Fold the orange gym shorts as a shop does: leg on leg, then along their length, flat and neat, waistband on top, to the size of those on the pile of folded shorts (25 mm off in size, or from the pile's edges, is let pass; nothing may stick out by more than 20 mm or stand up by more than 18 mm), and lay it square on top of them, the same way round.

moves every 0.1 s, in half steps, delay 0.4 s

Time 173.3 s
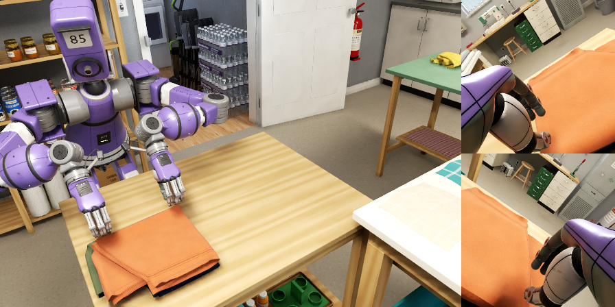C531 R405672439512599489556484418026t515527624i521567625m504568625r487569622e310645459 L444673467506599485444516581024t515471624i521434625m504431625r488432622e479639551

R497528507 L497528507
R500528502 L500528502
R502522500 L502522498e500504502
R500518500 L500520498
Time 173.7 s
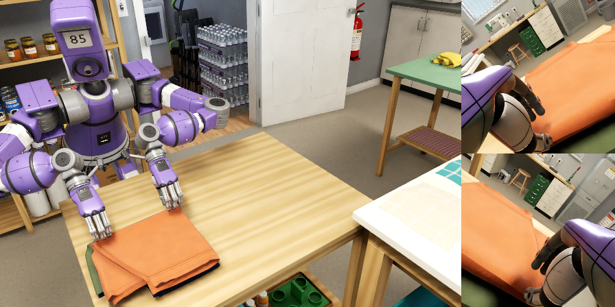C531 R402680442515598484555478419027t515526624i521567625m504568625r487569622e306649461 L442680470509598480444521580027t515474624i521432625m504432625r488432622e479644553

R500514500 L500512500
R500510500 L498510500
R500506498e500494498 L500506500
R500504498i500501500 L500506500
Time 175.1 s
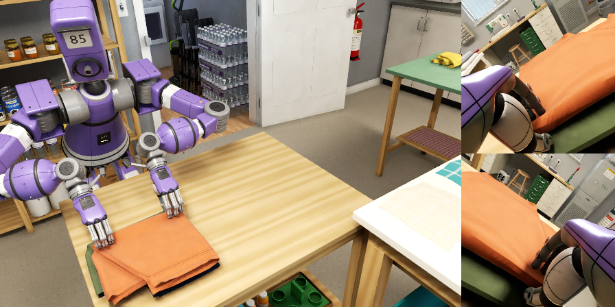C531 R402687443516597483555477420027t515526624i521568625m504568625r487569622e305651462 L442687471510597479445523580027t515474624i521433626m504432625r488432622e478646554

Rm501501500
Ri501501501 Lt499501501
Rt500504500i500496500m500495500r500495500 L500504500500500500500t500496500i501504500m500505500r500505500
R502502498498500498500i500495500 L502504498498500498500t500495500
R503502495495500497500t500504500i500494500m499495500r500495500 L501504496495500497500t500494500i500504500m500505500r500505500
R504502497493500495500t500504500i500494500m500494500r500495500 L501502496493500495500t500496500i500505500m500506500r500505500
R501502496493500495500t500504500i500494500m500494500r500495500 L502502498493500495500t500495500m500506500r500505500
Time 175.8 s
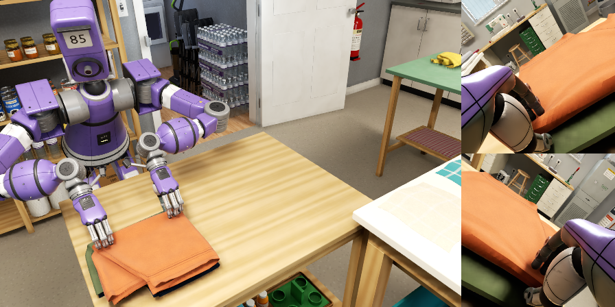C531 R402687443516597483555477420027t515526624i521568626m505568625r487568622e305651462 L442687471510597479445523580027t515474625i520432625m504432625r488432622e478646554

R501502496493500495500t500505500i500493500m500494500r500495500 L504504497493500495500t500494500i500505500m500506500r500505500
R503504495493500495500t500506499i500493499m500493499r500495500 L503504495493500495500i500506499m500507499r500506500
R503504495493500495500t500507499i500492499m500493499r500495500 L503504495493500495500t500497499i500506500m500507499r500506500
R503504495493500495500t501502499i500492499m500493499r500494500 L503504495493500495500i500506500m500507499r500506500
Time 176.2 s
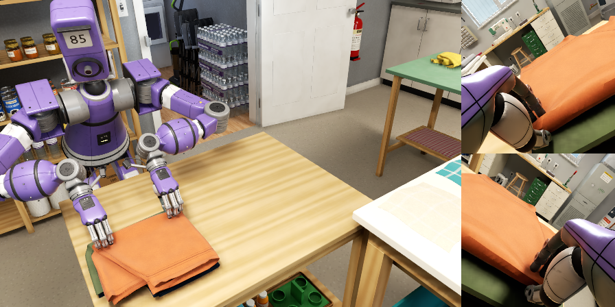C531 R403687442518596479554473421017t515529625i521561626m504562626r487561622e304652462 L443687470513596475445527579017t515469625i521437626m504438626r488439622e478647554

R503504495493500497500i500492499m500493499r501494500 L503506495493500497500i500506500m500507499r500506499
R503506495495500497500i499492498m500493499r501494500 L503506495495500497500i500508499m500507499r500506499
R503506495495500497500i499493498m500493499r500495500 L503506495497500496500i500509499m500507499r500506499
Rt501507499i499495498m500497498 L503506495498500498500t500495499i500509498m500507499r500504500
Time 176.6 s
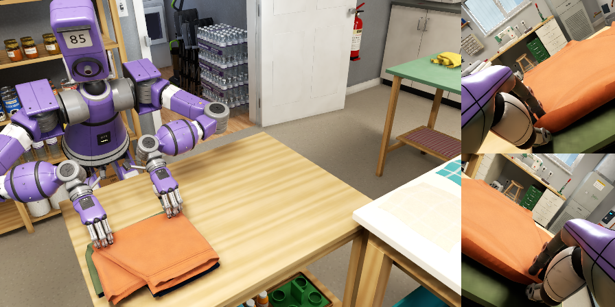C531 R403687441522594475553467422011t514530625i521556626m504556626r487555622e304653463 L443687469516594471447533578012t515469626i521441626m504443626r487445622e478648554

Rt501512498i499493498m500497498 Lt501491498i499505498m501503498
Rt502517496i499492497m501496497 Lt501485497i499507498m501504498
Rt502517496 Lt502480495i498508497m501505497
Rt502516496i499491497 Lt502480495i499508497
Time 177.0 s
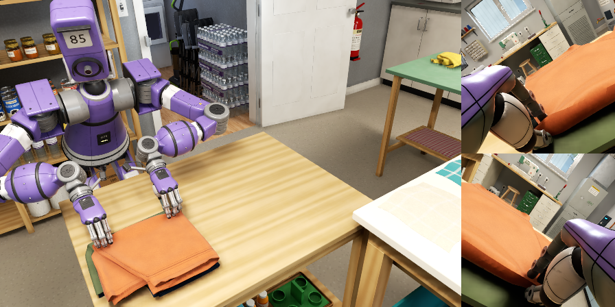C531 R404686440524593471552462424010t514527625i521551626m504551627r487548622e303654463 L443686468518593467448537577010t515472626i522446627m503448627r487451622e478649554

hold
hold
R502504498 L504502499
R500500500m500495498 L504498499
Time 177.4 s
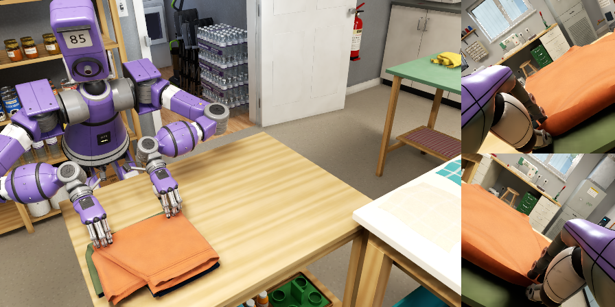C531 R404686440524593471552462424007t514530624i521551626m504552626r487548622e303654463 L443686468518593467447538576007t515470625i521448626m504449626r487452622e478649554

R500496500 L504496499
R500494498 L502494500
R502494498m500494497 Lt502483495
R500496500
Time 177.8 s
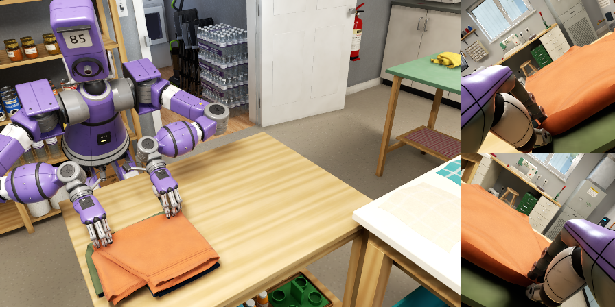C531 R404686440524593471552462424006t514530625i520550625m504552626r487548622e303654463 L443686468518593467447538576006t515470625i522448626m504449626r487452622e478649554

R498498502t502515496 L499500504
R495500505 L497500507
R491500509 L493500509e500494498
R490500512 L491500509
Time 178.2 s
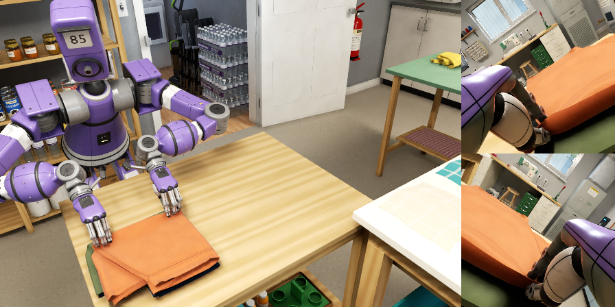C531 R404685440524593471552463424006t514530625i520550625m504551626r487548622e303653463 L444685468518593467447537576005t514468625i522448626m504449626r487452622e478648554

R490500512 L490498512
R489502510 L488500512
R489502510 L489502510
R491502507 L493502507
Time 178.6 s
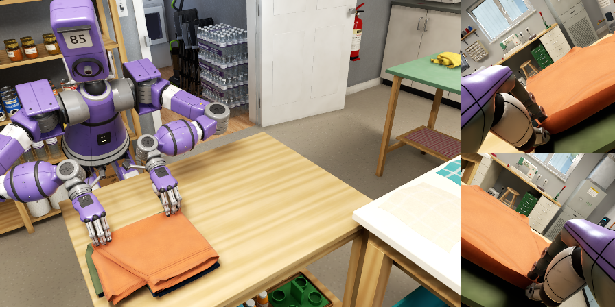C531 R403685441524593471552462424006t514530625i520550625m504551626r487548622e302653464 L443685469518593467447538576005t514468625i522448626m504449626r487452622e478648554

L495502505
Ri500491497
hold
hold
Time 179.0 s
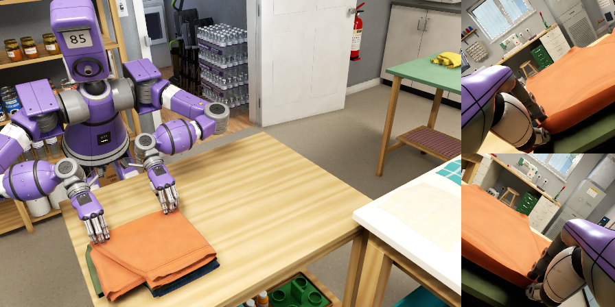C531 R401685443524593471552462424006t514530625i520550625m504551626r487548622e300653464 L441685471518593467447537576005t514468625i522448626m504449626r487452622e478649554

hold
R500502502502500502500 L500502500502500500500
R500506500 L500506500504500501500
R500506500505500503500 L500506500505500503500
L500506500505500503500
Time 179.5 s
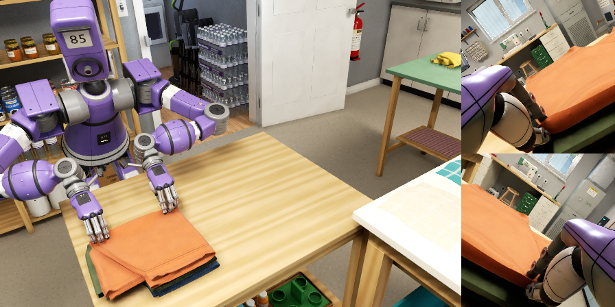C531 R400685444524593471552462424006t515530625i522550626m504551626r487548622e300653464 L440685472518593467447537576005t514468625i522448626m504449626r487452622e478649554

R500504500
L502504500m500506497
hold
hold
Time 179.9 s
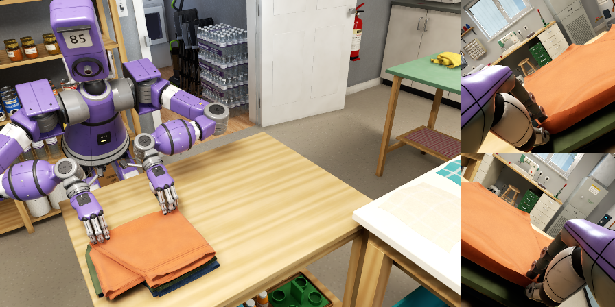C531 R400686444523594473553465423006t515530625i522550626m504551626r487548622e301653464 L440686472517594469447535577005t514468625i522448626m504449626r487452622e478649554

R500504500505500503500t501514496i498493497m501496498r500501500 L500504502505500503500t502486496i499508497m501504498r500499500
R498502502509500505500t501507498i499502500m500504499r500509500 L500504502507500505500t502494498i499499499m500496499r500491500
R498502502511500506500t500499499i499512500m500513499r499516500 L500504502509500507500t501502499i499487500m500487499r500485500
R496504503511500508500t500496500i500514499m500514499r500517500 L498504502511498508500t501506499i499484500m500486499r500484499
R498502502512500510500t500495500i500514498m500513499r501511499 L499502504513498508500t501507500i500488499m501487500r501488499
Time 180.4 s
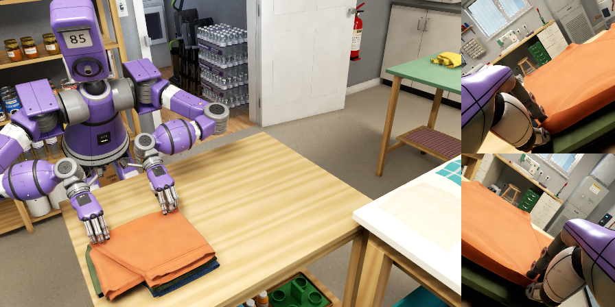C531 R400686444522594474553466422006t515530625i522551626m504551626r487548622e301653464 L440686472516594470447534578005t514468625i522447626m504448626r487452622e478648554

R498500502513500508500i500511498m500506500r501506499 L499500504513500508500i500493498m501491500
R499500504513500508500i500507500 L499500504511500508500t500501500i500500499m500494500
R497500505511500508500i500500501m500499501r500501500 L498500502511500508500e501486496
R499500506509500509500 L496500503511500508500
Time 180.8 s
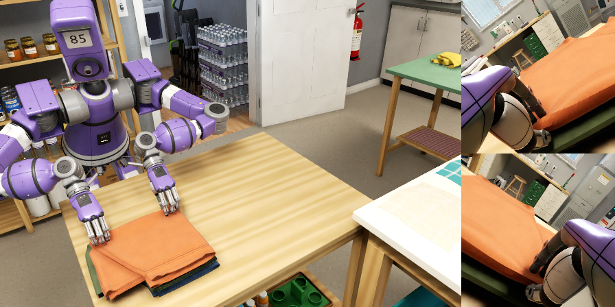C531 R400687445517597481555475420023t515528624i521565625m504566625r487566622e302651463 L440687473511597478445525580024t515473624i521432626m504434625r487435621e478648553

R499500504509500507500e505488493 L497500505509500507500m500500501
R498500502507500505500i500497500 L499500504507500505500i500502500m500501500
R498498500505500503500 L500498502505500503500m500503500
R500494500505500503500 L500494500505500503500
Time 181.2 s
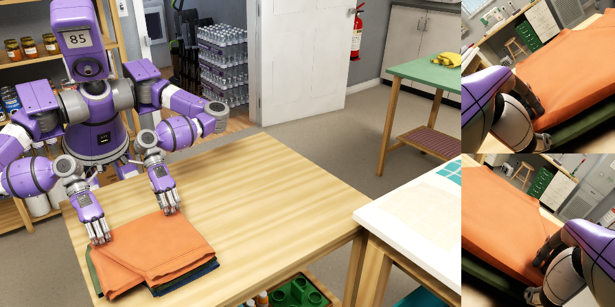C531 R399686446511599489556485418028t515526624i521569625m504568625r487568621e304650462 L439687474506599486444515581029t515474624i521432625m504429625r488432621e478645553

R500486500504500501500m500499500 L500486500505500503500m500503500
R500482502504500501500 L500482500505500503500m500503500
R498482502505500503500 L498482502505500503500
R495488507507500505500 L495488507507500503500
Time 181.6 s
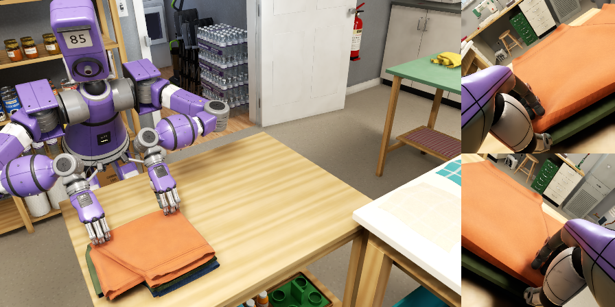C531 R399686446508599494556490418027t515526624i521567625m504568625r487568621e305648461 L439686474503599490443510582027t515474624i521433625m504430625r488432621e478645552

R493496509507500505500i500501500 L493494509507500503500i500499500
R493504509507500503500 L493504509505500503500
R495510507505500503500 L495512507505500503500
R499516504505500503500 L499518504505500503500
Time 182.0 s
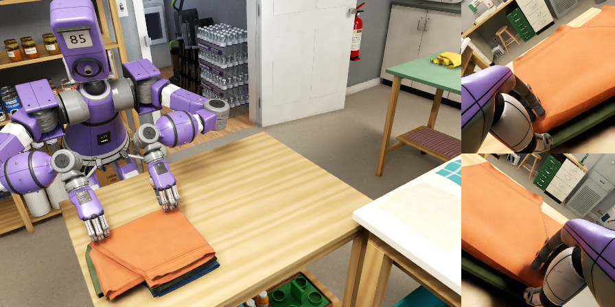C531 R398683447506600497556494418026t515526624i521567625m504567625r487568621e306647460 L438683475500600493443506582026t515474624i521433625m504433625r488432621e478643552

R500520502 L500520502505500503500
R500520500502500502500 L500518500
R500514500 L500514500
Rm500501500
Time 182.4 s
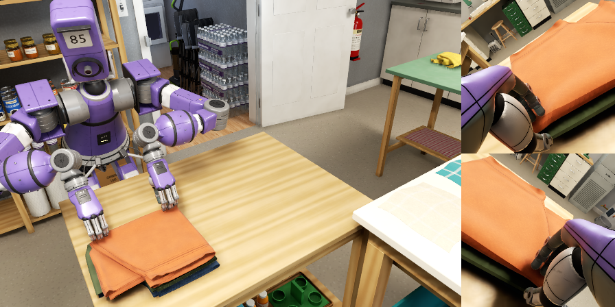C531 R397684449504600501556499418027t515526624i521568625m504567625r487568621e306647460 L437685477498600497443502582026t515474624i521432625m504433625r488432621e478644552

R500508500
Rm500502500 Lm500499501r499500501
Ri500501501
Rm500502501
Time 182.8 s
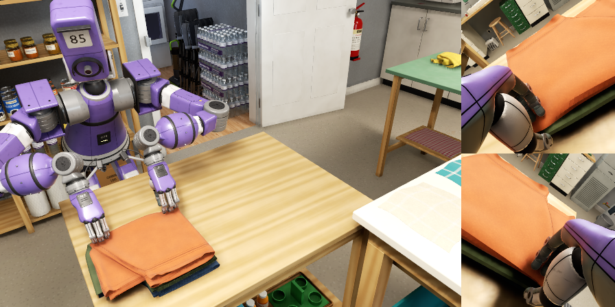C531 R397686449503600501556499417026t515526624i521566625m504566625r487568621e306648461 L437686477497600497443501582026t515474624i521433625m504433625r488432621e478645552

Ri500502501m500502501 Li500499501
Lm500498501r500499500
R498500500m500502501 L500500500
R500492500 L500494500
R500482500m500502501 L500484500
R500472500 L500472500
R500462500m501500500 L500462500e503474495
R500460500i500499500m500499500 L500460500m500501500
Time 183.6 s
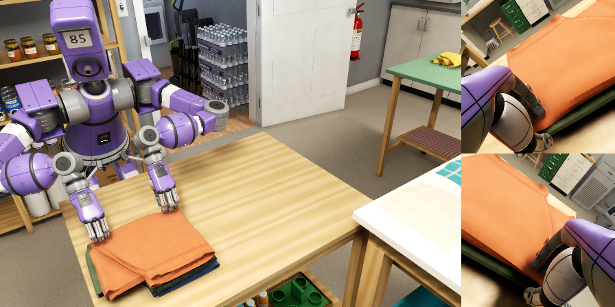C531 R397686449503600501556499417027t515526624i521567626m504567625r487568621e306648461 L437686477497600498443501582026t515474624i521433626m504432625r487432622e478645552

R500474500 L502472500i500500499
R500490500 L500490500
hold
hold
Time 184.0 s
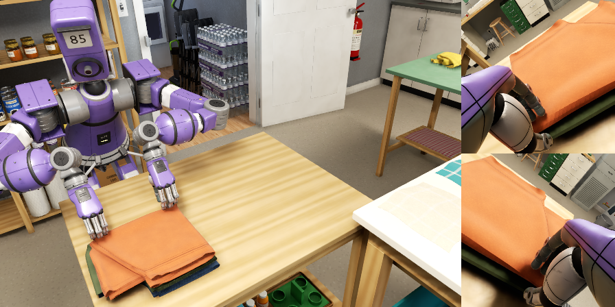C531 R397680449503600502556500417028t515526624i521568626m504569626r487568621e307645460 L437680477497600498443500582027t515474624i521432626m504432626r487432622e478640551

R500490498t500498500i500503499m500502499r500503500 L500490498500502500500t500504500i500497500m500497499r500497500
R500478498500498502500t500492500i500509499m500508499r500508500 L498476498502502500500t500509500i500491500m500491499r500491500
R498464498t500487500i500514500m500513500r500513500e503478495 L497464496502502500500t500514500i500486500m500486500r500487500
R498458498500498502500t500483500i500516500m500517500r500515500e501472494 L497458496502502500500t500517500i500484500m500483500r500485500
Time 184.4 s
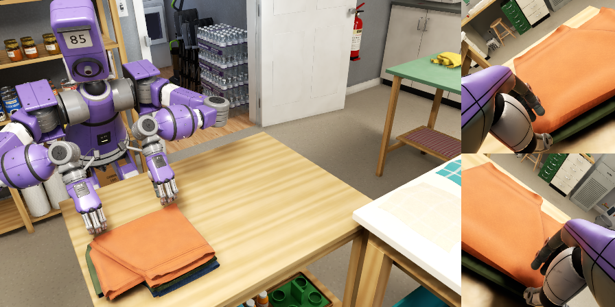C531 R397678449503600502557500417027t515526624i521567626m504568626r487568621e307645459 L437678477497600498443500582026t515474624i521432625m504433626r487432622e479640551

R495452497502498502500t500482500i500517500m500517500r500517500e507474495 L497452496502502500500t500518500i500483500m500483500r500483500
R497450496503498504500t500486500i500513500m500514500r500514500e507478493 L497448496504502501500t500513500i500487500m500487500r500487500
R497444496501496504500m500508500 L497444494504502501500i500493500
R497444496501496504500 L497446494504502499500t500503500
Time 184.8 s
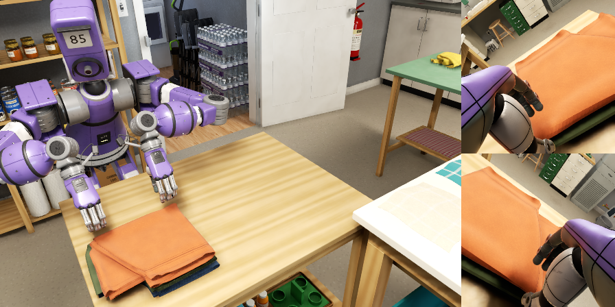C531 R397671449502600502557500418053t515513624i521581625m504581625r487581621e308641459 L437671476497600499444499583054t515487624i521418625m504418625r487419622e478636550

R495442497 L495444495502504500500
R495446495502498502500 L497446494502504500500
R497450496501498504500 L497450496504502499500
R497456496501498504500 L497454496504502499500e493464491
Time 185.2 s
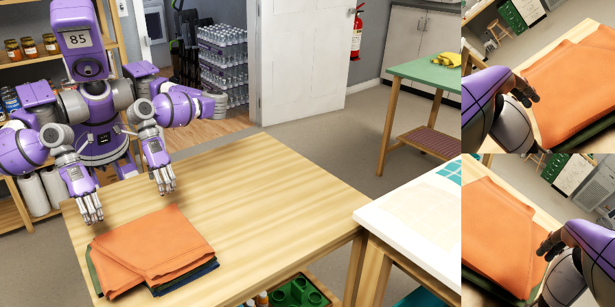C531 R396660448499600503559503420080t515500624i521594625m504594625r487595622e310636457 L436661476497600502446497584080t515500624i521406625m504406625r487406622e477630547

R498462498 L497462496e493468493
R498470498 L497470496e495482495
R500482498 L498484498
hold
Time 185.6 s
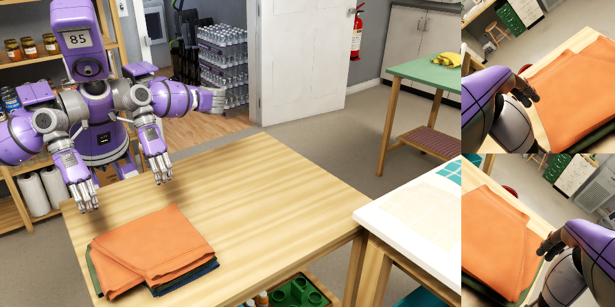C531 R395650447497600504560505420080t515499624i521594625m504594625r487595621e313632456 L435650475497600504447495585080t515501624i521406625m504406625r487406622e475624544

R500500500
hold
hold
hold
